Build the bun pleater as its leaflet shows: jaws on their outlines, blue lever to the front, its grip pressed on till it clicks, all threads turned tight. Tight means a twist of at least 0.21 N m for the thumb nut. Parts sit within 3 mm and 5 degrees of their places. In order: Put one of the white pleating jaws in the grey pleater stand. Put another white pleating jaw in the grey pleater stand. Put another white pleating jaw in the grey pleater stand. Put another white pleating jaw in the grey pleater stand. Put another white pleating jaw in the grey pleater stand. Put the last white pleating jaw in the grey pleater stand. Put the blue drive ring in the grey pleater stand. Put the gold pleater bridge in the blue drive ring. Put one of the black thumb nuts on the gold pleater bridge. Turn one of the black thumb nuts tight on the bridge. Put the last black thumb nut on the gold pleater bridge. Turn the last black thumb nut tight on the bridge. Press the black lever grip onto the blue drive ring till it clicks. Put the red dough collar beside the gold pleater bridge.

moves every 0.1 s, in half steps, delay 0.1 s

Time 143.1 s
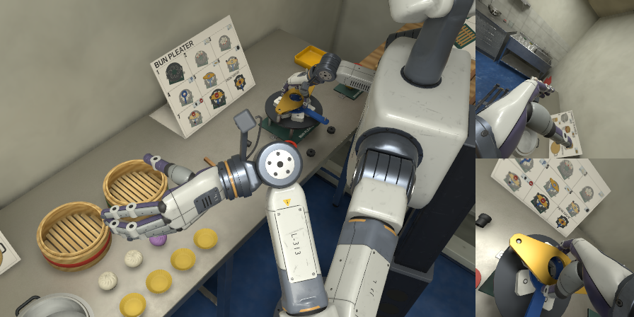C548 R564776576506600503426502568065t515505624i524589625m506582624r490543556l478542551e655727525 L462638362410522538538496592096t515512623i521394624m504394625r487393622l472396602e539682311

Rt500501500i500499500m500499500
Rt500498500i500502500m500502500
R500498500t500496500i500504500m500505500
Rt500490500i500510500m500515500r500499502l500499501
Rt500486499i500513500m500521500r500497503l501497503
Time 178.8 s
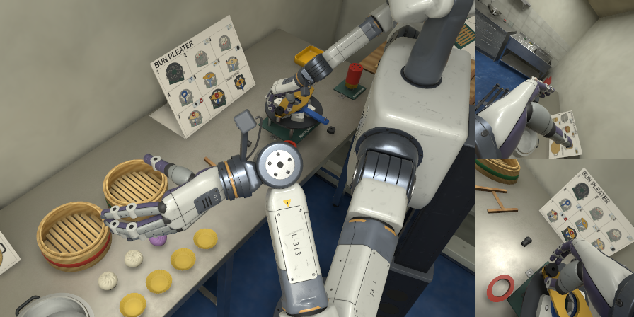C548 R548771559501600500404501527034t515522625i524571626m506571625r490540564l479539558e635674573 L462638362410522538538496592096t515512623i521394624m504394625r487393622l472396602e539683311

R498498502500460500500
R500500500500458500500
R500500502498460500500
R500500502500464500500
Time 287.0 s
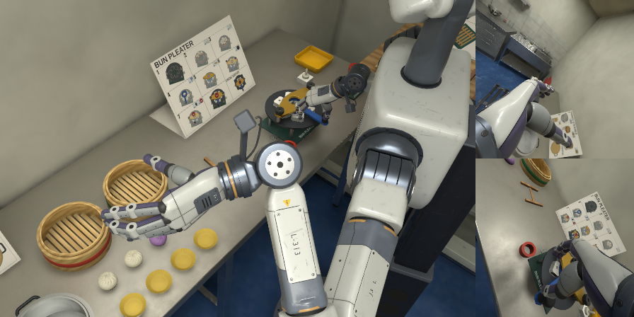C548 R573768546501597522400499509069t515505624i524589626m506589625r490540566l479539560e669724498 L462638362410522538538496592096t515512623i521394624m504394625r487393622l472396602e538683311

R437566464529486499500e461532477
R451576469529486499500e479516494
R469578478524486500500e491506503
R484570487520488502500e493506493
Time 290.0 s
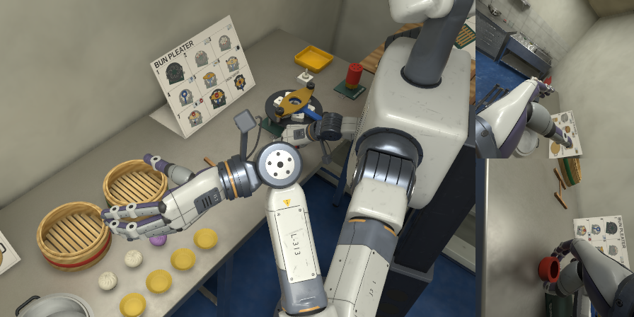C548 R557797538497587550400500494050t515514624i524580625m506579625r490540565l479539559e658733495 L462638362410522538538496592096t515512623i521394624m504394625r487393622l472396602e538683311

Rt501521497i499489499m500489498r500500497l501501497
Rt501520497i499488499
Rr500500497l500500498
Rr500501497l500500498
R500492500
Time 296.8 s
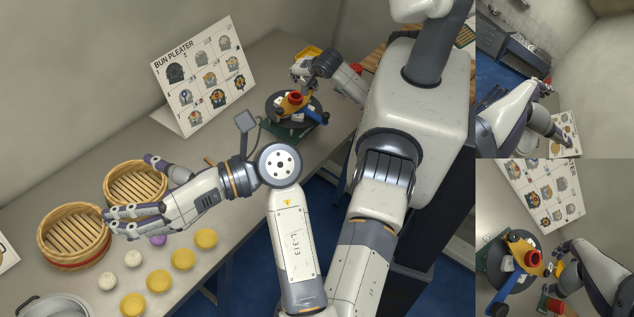C548 R569751566532587536425500566062t515508624i524586626m506585625r490540566l479539560e638742505 L462638362410522538538496592096t515512623i521394624m504394625r487393622l472396602e538683311

R528570448502500498500e575466465
R527574452e565468475
R518572465e546476482
R511562482e523488484
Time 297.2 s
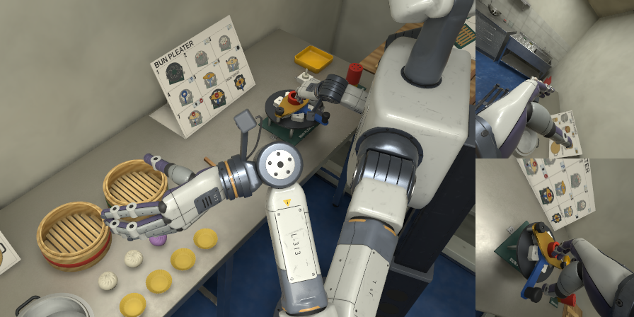C548 R575765556533586537425500566062t515508624i524586626m506585625r490540566l479539560e654736497 L463638362410522538538496592096t515512623i521394624m504394625r487393622l472396602e538683311

R505538495e508494489
R504514503
R505502507
R507500507
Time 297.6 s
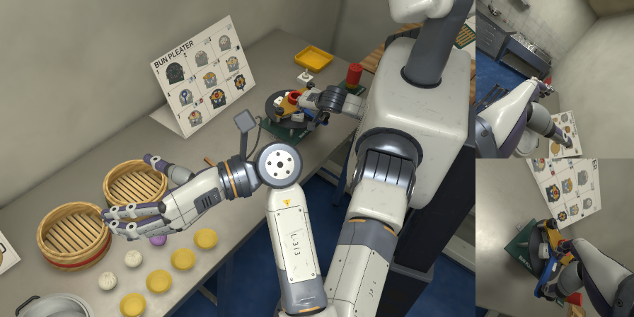C548 R576772555533587537425500566062t515508624i524586626m506585625r490540566l479539560e657734495 L462638362410522538538496592096t515512623i521394624m504394625r487393622l472396602e538683311

R507498507
R505498505
R505500505
R503500507
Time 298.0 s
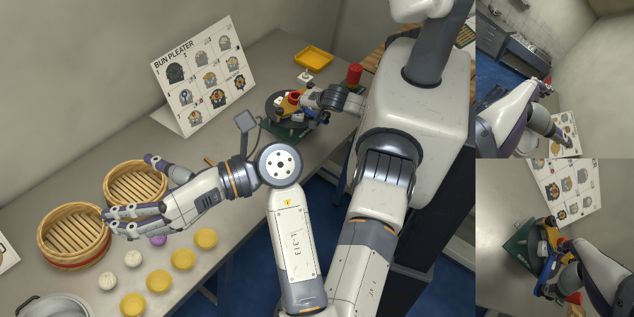C548 R577772556533587537425500566062t515508624i524586626m506585625r490540566l479539560e658733496 L463638362410522538538496592096t515512623i521394624m504394625r487393622l472396602e538683311

R503500505
hold
hold
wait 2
R491470494
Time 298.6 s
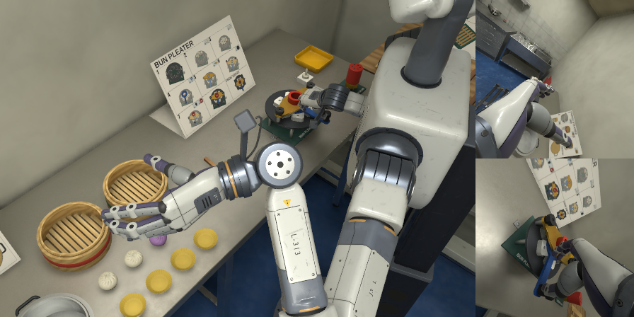C548 R578772557533587537425500566062t515508624i524586626m506585625r490540566l479539560e659733496 L462638362410522538538496592096t515512623i521394624m504394625r487393622l472396602e538683311

R479438492
R471412503
R470406521
R469402537
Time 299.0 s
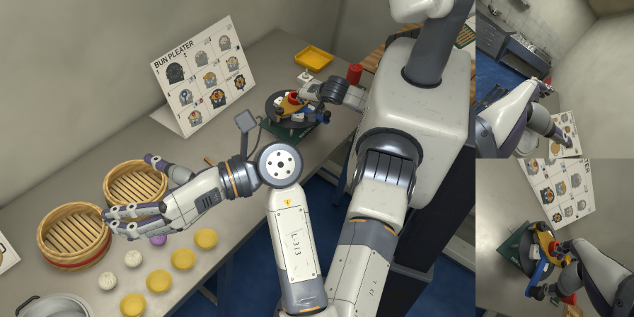C548 R575761556533587537425500566062t515508624i524586626m506585625r490540566l479539560e654735499 L463638362410521538538496592096t515512623i521394624m504394625r487393622l472396602e538683311

R468406543e426518582
R472416542
R478430535
R486458520
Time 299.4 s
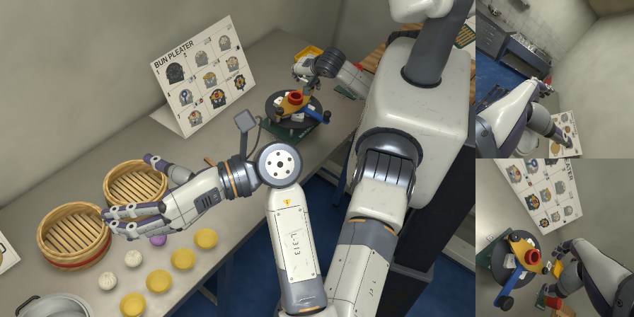C548 R568742564533587537425500566062t515508624i524586626m506585625r490540566l479539560e640739514 L462638362410522538538496592096t515512623i521394624m504394625r487393622l472396602e538683311

R495484507
hold
hold
hold
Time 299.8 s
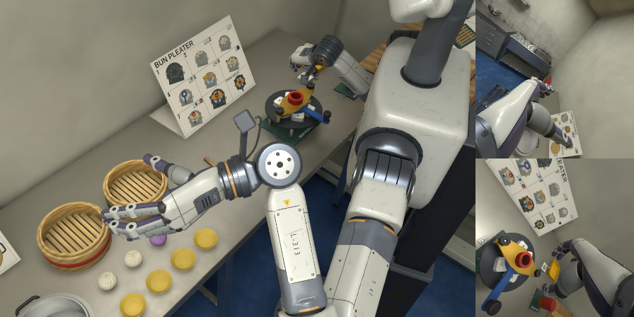C548 R567736567533587537425500566062t515508624i524586626m506585625r490540566l479539560e635740519 L462638362410522538538496592096t515512623i521394624m504394625r487393622l472396602e538683311

hold
hold
hold
hold
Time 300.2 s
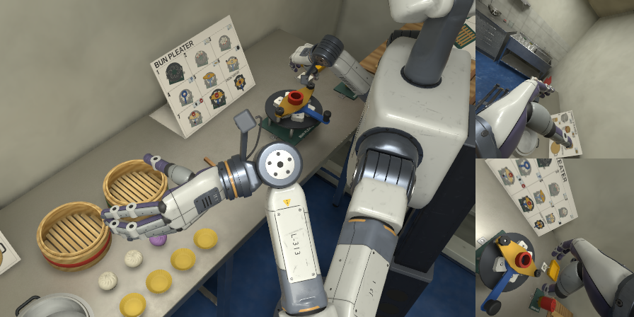C548 R567737567533587537425500566062t515508624i524586626m506585625r490540566l479539560e635740519 L462638362410522538538496592096t515512623i521394624m504394625r487393622l472396602e538683311

hold
hold
hold
hold
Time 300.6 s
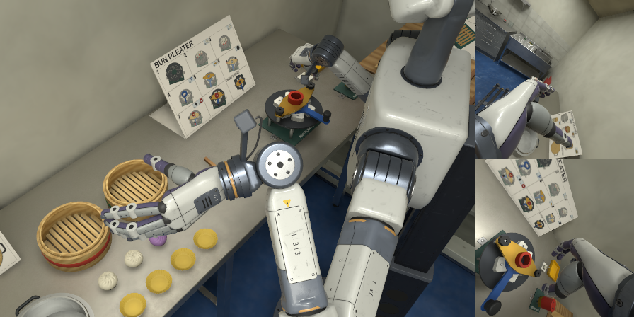C548 R567737567533587537425500566062t515508624i524586626m506585625r490540566l479539560e635740519 L462638362410522538538496592096t515512623i521394624m504394625r487393622l472396602e538683311

done
